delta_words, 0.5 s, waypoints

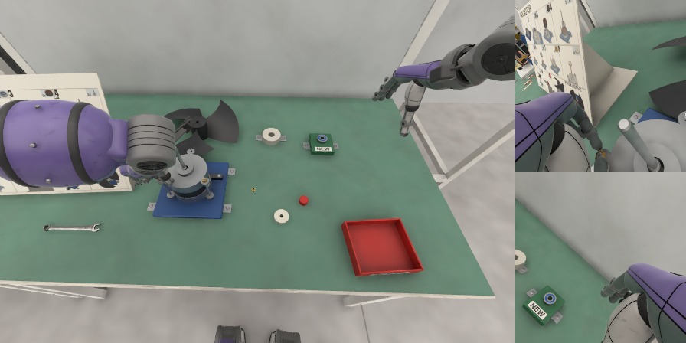R 301 327 390, 0 100 0, -15 0 99, 96, tips 15 -12 123, 21 106 124, 4 106 125, -13 107 122. L -236 446 284, 7 100 3, 91 -6 -40, 5, tips 17 -31 106, 18 -58 108, 7 -45 62, -10 -43 55. Base. Head 4 55. Camera 535, 0 82 57, 100 0 0

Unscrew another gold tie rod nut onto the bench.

R right 0 tipaway 0t500500500i500500500m500500500r500500500 L up 1 away 3 cw 60 open 1t500499500i499496500m500502510r500503510 B500500500
